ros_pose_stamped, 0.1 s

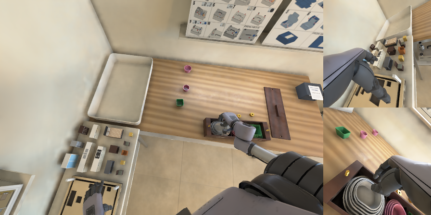R 214 -492 886, 0 1 -100, 87 -49 -1, 15, tips 15 32 124, 22 62 125, 5 61 125, -11 40 65, -27 38 59. L 224 271 1000, 12 0 -99, -99 0 -12, 96, tips 15 12 123, 26 -105 124, 5 -106 125, -16 -106 122, -40 -102 103. Base. Head -31 68. Camera 209 -30 1731, 33 -20 -92, -52 -85 0
right_pose: {position: {x: 0.2136, y: -0.4921, z: 0.8859}, orientation: {x: -0.864, y: -0.503, z: -0.003, w: 0.005}}
right_gripper: {position: 0.0147}
right_thumb: {thumb_x: 0.0149, thumb_y: 0.0319, thumb_z: 0.1244}
right_index: {index_x: 0.0218, index_y: 0.0620, index_z: 0.1249}
right_middle: {middle_x: 0.0050, middle_y: 0.0614, middle_z: 0.1252}
right_ring: {ring_x: -0.0113, ring_y: 0.0402, ring_z: 0.0647}
right_little: {little_x: -0.0270, little_y: 0.0375, little_z: 0.0588}
left_pose: {position: {x: 0.2236, y: 0.2709, z: 1.0003}, orientation: {x: -0.705, y: 0.706, z: -0.044, w: 0.044}}
left_gripper: {position: 0.0960}
left_thumb: {thumb_x: 0.0150, thumb_y: 0.0120, thumb_z: 0.1231}
left_index: {index_x: 0.0259, index_y: -0.1054, index_z: 0.1244}
left_middle: {middle_x: 0.0050, middle_y: -0.1062, middle_z: 0.1253}
left_ring: {ring_x: -0.0161, ring_y: -0.1063, ring_z: 0.1217}
left_little: {little_x: -0.0397, little_y: -0.1020, little_z: 0.1032}
base: {forward: 0.0000, left: 0.0000, turn_left: 0.000}
head: {pan: -0.548, tilt: 1.179}

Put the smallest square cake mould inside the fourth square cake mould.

right_pose: {position: {x: 0.2535, y: -0.4769, z: 0.9002}, orientation: {x: -0.864, y: -0.503, z: 0.001, w: 0.011}}
right_gripper: {position: 0.0149}
right_thumb: {thumb_x: 0.0150, thumb_y: 0.0322, thumb_z: 0.1244}
right_index: {index_x: 0.0217, index_y: 0.0619, index_z: 0.1249}
right_middle: {middle_x: 0.0050, middle_y: 0.0615, middle_z: 0.1252}
right_ring: {ring_x: -0.0115, ring_y: 0.0400, ring_z: 0.0659}
right_little: {little_x: -0.0272, little_y: 0.0374, little_z: 0.0589}
left_pose: {position: {x: 0.2241, y: 0.2710, z: 1.0005}, orientation: {x: -0.705, y: 0.706, z: -0.044, w: 0.044}}
head: {pan: -0.545, tilt: 1.179}
